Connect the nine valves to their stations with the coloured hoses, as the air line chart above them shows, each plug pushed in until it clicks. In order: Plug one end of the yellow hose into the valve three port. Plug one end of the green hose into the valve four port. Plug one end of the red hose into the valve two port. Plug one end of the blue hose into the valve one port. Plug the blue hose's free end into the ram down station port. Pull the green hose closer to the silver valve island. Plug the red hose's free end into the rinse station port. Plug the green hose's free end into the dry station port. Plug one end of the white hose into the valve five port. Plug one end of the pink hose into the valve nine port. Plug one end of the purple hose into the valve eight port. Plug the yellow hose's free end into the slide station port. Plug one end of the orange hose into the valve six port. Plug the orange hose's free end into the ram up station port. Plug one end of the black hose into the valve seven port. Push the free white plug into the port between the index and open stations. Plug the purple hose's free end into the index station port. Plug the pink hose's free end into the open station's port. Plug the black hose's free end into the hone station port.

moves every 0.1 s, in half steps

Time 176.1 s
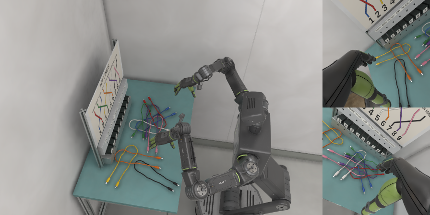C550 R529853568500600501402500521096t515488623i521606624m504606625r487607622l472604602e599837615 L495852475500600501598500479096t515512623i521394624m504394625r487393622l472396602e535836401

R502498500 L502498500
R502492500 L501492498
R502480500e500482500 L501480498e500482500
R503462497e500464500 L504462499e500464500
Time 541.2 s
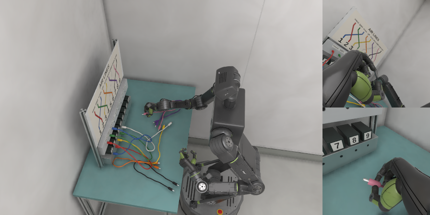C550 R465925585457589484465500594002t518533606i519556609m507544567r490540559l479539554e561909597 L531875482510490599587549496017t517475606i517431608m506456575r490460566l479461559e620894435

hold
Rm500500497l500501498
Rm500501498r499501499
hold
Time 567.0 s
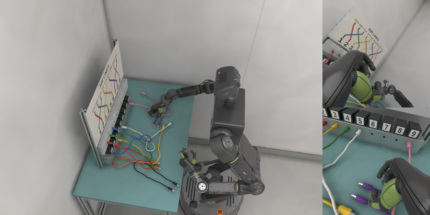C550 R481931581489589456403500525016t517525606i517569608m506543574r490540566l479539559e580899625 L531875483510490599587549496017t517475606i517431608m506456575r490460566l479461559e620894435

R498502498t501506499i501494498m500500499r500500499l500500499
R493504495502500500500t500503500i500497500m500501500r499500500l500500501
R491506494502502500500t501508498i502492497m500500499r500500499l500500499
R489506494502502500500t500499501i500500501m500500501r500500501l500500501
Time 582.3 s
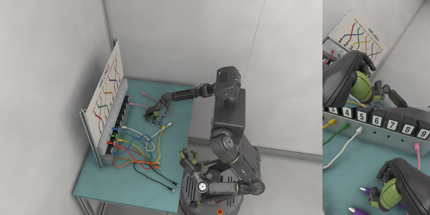C550 R473937579490590459403499523012t519528604i517567608m506543574r490540566l478539559e573902619 L531875482510490599587549496017t517475606i517431608m506456575r490460566l479461559e620894435

R502532500
R504532499t495494505
hold
Rt494491506
hold
Rt493490506
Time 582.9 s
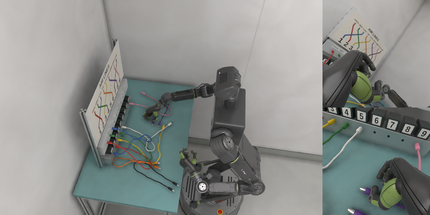C550 R472937579490590459403499523009t519531604i517567608m506543574r490540566l478539559e572902619 L531875482510490599587549496017t517475606i517431608m506456575r490460566l479461559e620894435

R508528499t493489506
R508516499
R510504498504500497500t492488506
R510508500511502496500t493488505
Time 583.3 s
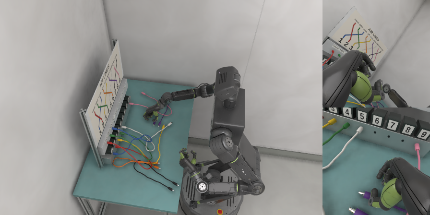C550 R473936579491591460403500523015t516525608i517567608m506543574r490540566l478539559e572902619 L531875482510490599587549496017t517475606i517431608m506456575r490460566l479461559e620894435

R508516500517502495500t495491503
R510522498517500495500t496494502
R510524498515500495500t496495501
R510524500t497496500
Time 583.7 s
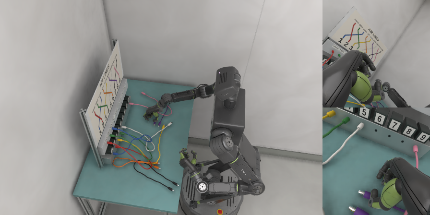C550 R473936579493595471403500524015t516525607i517567608m506543574r490540566l478539559e570902618 L531875482510490599587549496017t517475606i517431608m506456575r490460566l479461559e620894435

R508524500t497496500
Rt497497500
Rt497497500
Rt497498500
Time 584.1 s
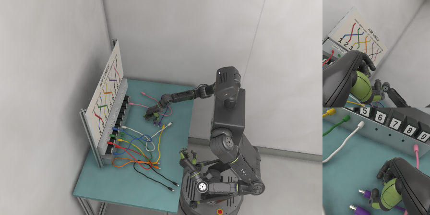C550 R474937579493595471403501524015t516525604i517567608m506543574r490540566l478539559e570902618 L531875482510490599587549496017t517475606i517431608m506456575r490460566l479461559e620894435

Rt498498501
Rt498497501
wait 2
R504508501t498496501
R504500501502500500500
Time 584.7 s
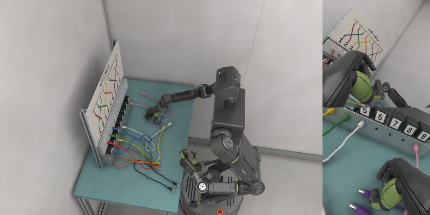C550 R474937579494596471403501524016t516524604i517567608m506543574r490540566l478539559e570902618 L531875482510490599587549496017t517475606i517431608m506456575r490460566l479461559e620894435

R502500502508500499500t498496501
R500504502516500497500t499497500
R500508500524500496500t500498500
R500512500527500493500t501497500
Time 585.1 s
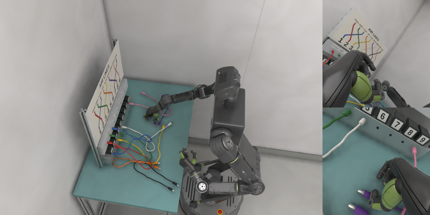C550 R474937579496599484403500524017t516523604i517567608m506543574r490540566l478539559e568902616 L531875482510490599587549496017t517475606i517431608m506456575r490460566l479461559e620894435

R502514502525500493500
R502516502521500494500t501497500
R502518502517500495500t501496501
R504518501513500495500t502496501
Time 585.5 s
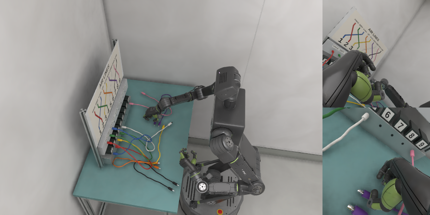C550 R474937580499600497403500524017t517523604i517567608m506543574r490540566l478539559e563902614 L531875482510490599587549496017t517475606i517431608m506456575r490460566l479461559e620894435

hold
R504518501504500499500t503497501
hold
Rt503497501
hold
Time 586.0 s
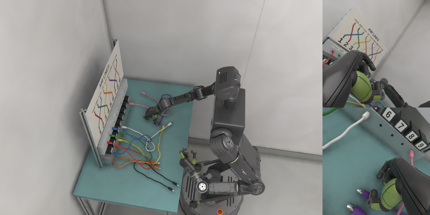C550 R474937580500600500403500524017t519523604i517567608m506543574r490540566l478539559e562902613 L531875482510490599587549496017t517475606i517431608m506456575r490460566l479461559e620894435

hold
hold
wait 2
R506510499
R506502499500500500500
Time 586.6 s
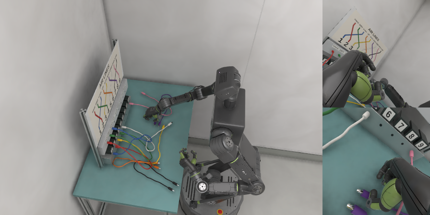C550 R474937580501600500403501524018t519522604i517567608m506543574r490540566l478539559e562902614 L531875482510490599587549496017t517475606i517431608m506456575r490460566l479461559e620894435

R504500499494500503500t503497500e508496511
R502502500487500505500t502497500
R502504500477500506500
R502506502473500507500
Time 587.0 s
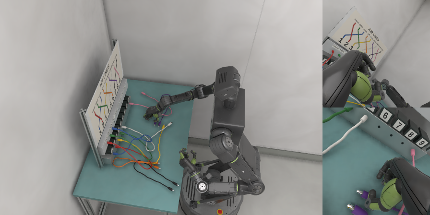C550 R474937580497599488403500524019t521521605i517567608m506543574r490540566l478539559e565901616 L531875482510490599587549496017t517475606i517431608m506456575r490460566l479461559e620894435

R502506502471500508500t500498500
R502506502469500508500
R502506502471500508500
R502506500477500506500
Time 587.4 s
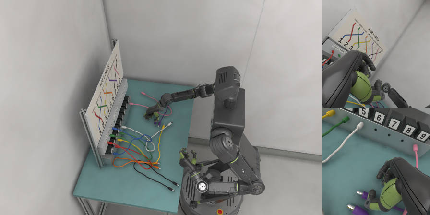C550 R474937579493595469403500524020t521520605i517567608m506543574r490540566l478539559e571902619 L531875482510490599587549496017t517475606i517431608m506456575r490460566l479461559e620894435

R502506500483500505500
R502506500488502502500t499499500
R500502500494502501500t498501500
R500502500
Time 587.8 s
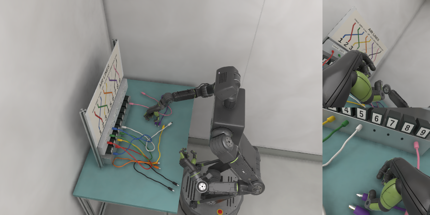C550 R474937579490591461403500524019t521521605i517567608m506543574r490540566l478539559e573902619 L531875482510490599587549496017t517475606i517431608m506456575r490460566l479461559e620894435

Rt498501500
Rt498500500
Rt497500500
hold
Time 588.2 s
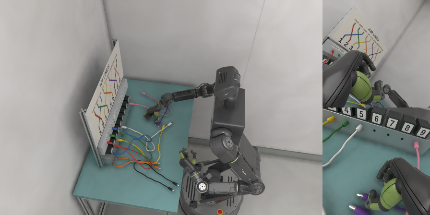C550 R474937579490591461403500524019t520521605i517567608m506543574r490540566l478539559e573902619 L531875482510490599587549496017t517475606i517431608m506456575r490460566l479461559e620894435

hold
hold
hold
Rt497499501i500498500
Rt497501501i501495500
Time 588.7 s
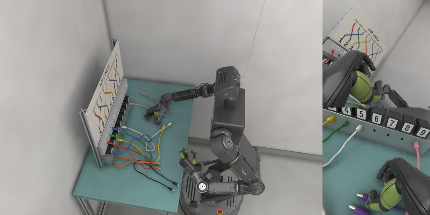C550 R474937579490591461403500524019t519521605i517566608m506543574r490540566l478539559e573902619 L531875482510490599587549496017t517475606i517431608m506456575r490460566l479461559e620894435

Rt497502501
Rt498504501i500495500
R500504502t498504501i500495500
Rt499504500i500495500
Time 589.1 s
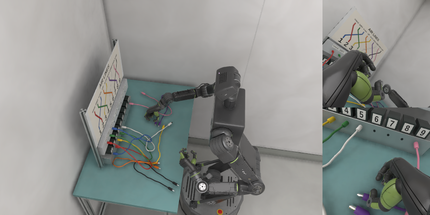C550 R474937579490591460403500524012t519525606i518560608m506543574r490540566l478539559e573902619 L531875482510490599587549496017t517475606i517431608m506456575r490460566l479461559e620894435

Rt499505500i501495500
Rt499505500i501495500
Rt499504501i501495500
Rt499504501i500495500
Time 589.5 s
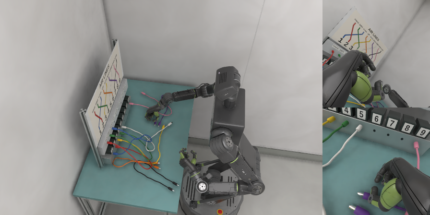C550 R474937579490591461403500524003t519531606i519554608m506543574r490540566l478539559e573902619 L531875482510490599587549496017t517475606i517431608m506456575r490460566l479461559e620894435

Rt499505501
Rt499505500
Rt499505500
Rt499504500
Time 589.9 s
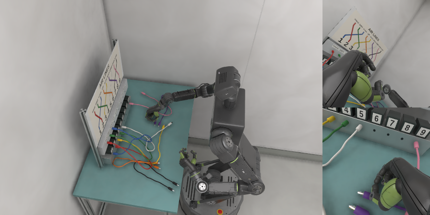C550 R474937579490591461403500524000t518536607i519551608m506543574r490540566l478539559e573902619 L531875482510490599587549496017t517475606i517431608m506456575r490460566l479461559e620894435

Rt499504500
Rt499505500
Rt499505500
Rt500502498i501497498m500500499r500500499
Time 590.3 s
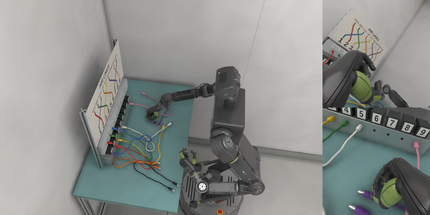C550 R474937579490591461403500524000t518540607i519552609m506543574r490540566l478539559e573902619 L531875482510490599587549496017t517475606i517431608m506456575r490460566l479461559e620894435

Rt500502498m500500497r500500497l501501498
Rl501500497
Rm500500497r500500497l501500497
R500500500m500500497r500501498l500500498
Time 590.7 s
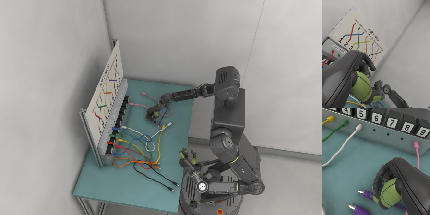C550 R474937579490591461403500524000t518540606i520551608m506543571r490540563l479539557e573902619 L531875482510490599587549496017t517475606i517431608m506456575r490460566l479461559e620894435

Rr500501498
R500496500l500501499
R500488500m500500499
R498476500
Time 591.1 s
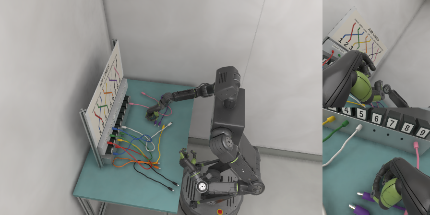C550 R474937579491592461403500524000t518540606i520551608m506543569r490541561l479540555e573902620 L531875482510490599587549496017t517475606i517431608m506456575r490460566l479461559e620894435

R498464500t500502499i500498499
R500456500
R502454500t500501499r500500499
R500454500500498500500
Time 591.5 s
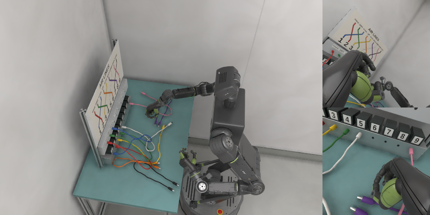C550 R474928579490591461403500525000t518540606i519551608m506543568r490541561l479540555e572900621 L531875482510490599587549496017t517475606i517431608m506456575r490460566l479461559e620894435

R500462500
R500476500
hold
R500496498
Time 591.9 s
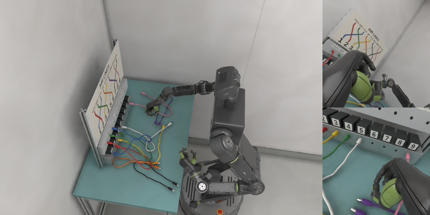C550 R474923579490591461403500524000t518539606i519551608m506543568r490541561l479540555e570898622 L531875482510490599587549496017t517475606i517431608m506456575r490460566l479461559e620894435

hold
hold
hold
R503500506497500494500i500499499
R506502509494500489500t499496500i499505500m500500502r500500502l500500501
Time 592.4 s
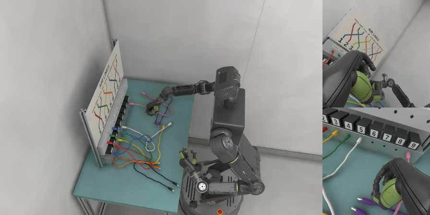C550 R474923580493591459403503524000t518539606i519551608m506543568r490541561l479540555e570898623 L531875482510490599587549496017t517475606i517431608m506456575r490460566l479461559e620894435

R509500515493500483500t499489500i498514500m500501503r500499504l500499503
R510502519492498479500t499486500i498518500m500501504r500499505l500499504
R512502522491498475500t500488501m500500502r500499503
R514504522491500473500t500494500m500500502r500500502
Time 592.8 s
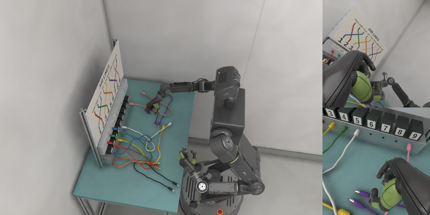C550 R478923584508588453405521523016t517525606i517569608m507544572r491540565l479539559e568895625 L531875483510490599587549496017t517475606i517431608m506456575r490460566l479461559e620894435

R512502520491500475500m500499502
R511502516492498479500i500499500
R509500513493498483500i500499500
R506500509496500489500
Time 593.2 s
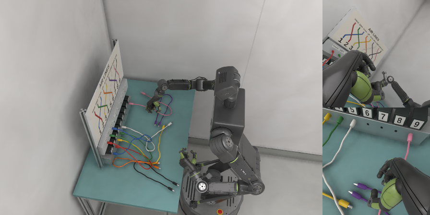C550 R480924587521583448409536520017t517524606i517569608m507543574r491540566l479539559e565893626 L531875483510490599587549496017t517475606i517431608m506456575r490460566l479461559e620894435

R503498506499500494500
hold
hold
hold
R499504496503500506500t498489503i498511503
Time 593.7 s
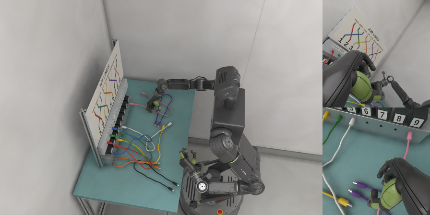C550 R481924587522583448409537520017t517524606i517569608m507543574r491540566l479539559e564892626 L531875483510490599587549496017t517475606i517431608m506456575r490460566l479461559e620894435

R498510490505498513500
R497512486508498521500
R497514484511498524500
R496516480511496528500i500501500
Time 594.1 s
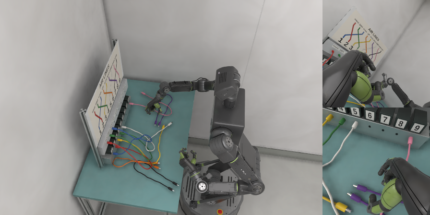C550 R479927585511588454405523521033t515514609i515580611m507543574r491540566l479539559e569895626 L531875483510490599587549496017t517475606i517431608m506456575r490460566l479461559e620894435

R498518478510496531500
R498518478510498531500
R496520480512498530500
R495522483511498528500
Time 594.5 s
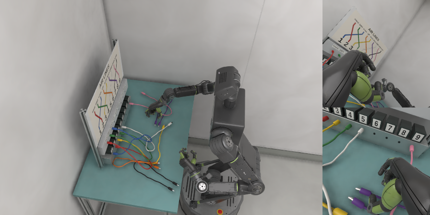C550 R478931581492592461402499519033t515514609i515580611m507543574r491540566l479539559e576900623 L531875483510490599587549496017t517475606i517431608m506456575r490460566l479461559e620894435

R497524484509498525500
R498526490505500515500
R499524494
R498520498500500502500
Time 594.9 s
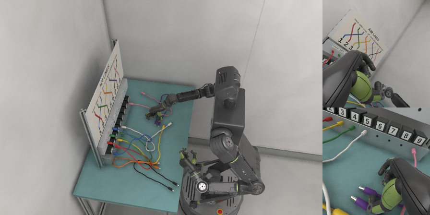C550 R477936579481592465402487518033t515514609i515580611m507543574r491540566l479539559e580903620 L531875482510490599587549496017t517475606i517431608m506456575r490460566l479461559e620894435

R500514500
R502512500
hold
hold
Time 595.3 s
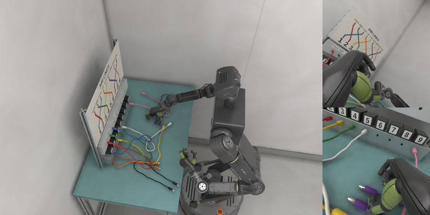C550 R477937579481592465402486517033t516514609i515580611m507543574r491540566l479539559e580903620 L531875483510490599587549496017t517475606i517431608m506456575r490460566l479461559e620894435

R502508500t499500501
R504504499
R509504496
R518504497t498499501
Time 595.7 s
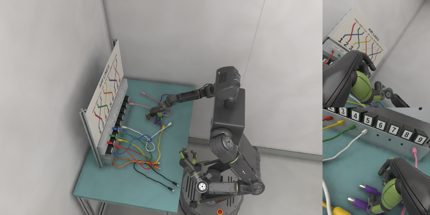C550 R478937578481592465402487517033t516514610i515580611m507543574r491540566l479539559e581903620 L531875482510490599587549496017t517475606i517431608m506456575r490460566l479461559e620894435

R529506494
R535504493
R533494494e526494509
R526484497
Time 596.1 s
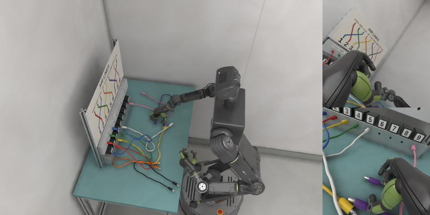C550 R485936577481592465402486517033t515513610i515580611m507543574r491540566l479539559e587903621 L531875482510490599587549496017t517475606i517431608m506456575r490460566l479461559e620894435

R513470502499500494500t499499499
R499464504495500487500t500500499
R487472509491500475500t501500499
R484482513487498466500
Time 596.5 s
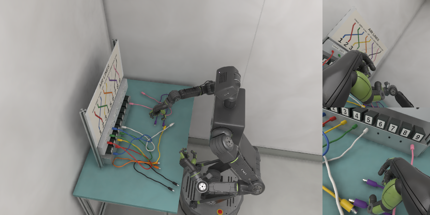C550 R485930578493592461402501518034t515513609i515580611m507543574r491540566l479539559e582900624 L531875482510490599587549496017t517475606i517431608m506456575r490460566l479461559e620894435

R484488513487498464500
R484490513489500465500
R486492513490500467500
R488492510490500471500
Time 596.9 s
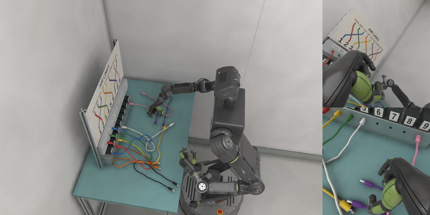C550 R482928581516587453405527517034t515513609i515580611m507543574r491540566l479539559e570896625 L531875483510490599587549496017t517475606i517431608m506456575r490460566l479461559e620894435

R489494508492500477500
R493496505495502483500
hold
R500498502500500498500
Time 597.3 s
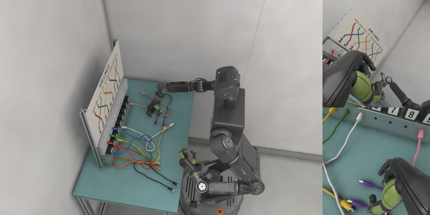C550 R482928582525583450409537517034t515513609i515580611m507543574r491540566l479539559e564894624 L531875483510490599587549496017t517475606i517431608m506456575r490460566l479461559e620894435

hold
hold
R502502498502500512500t501505497i501494497
R503506495505500526500t501508499i500497500
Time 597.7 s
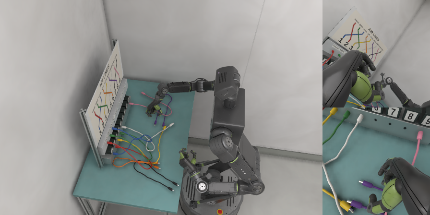C550 R481928582520585451407532517030t516516608i516577609m507543574r491540566l479539559e565894624 L531875483510490599587549496017t517475606i517431608m506456575r490460566l479461559e620894435

R505508495507502535500t501513497i502489497m500500498r500500498l500500499
R507508497505502540500t501504499i501493499m500501500r499500500l501500500
R507506497505502536500t501502499
R505506495505500528500m500500501r500500501l500500501
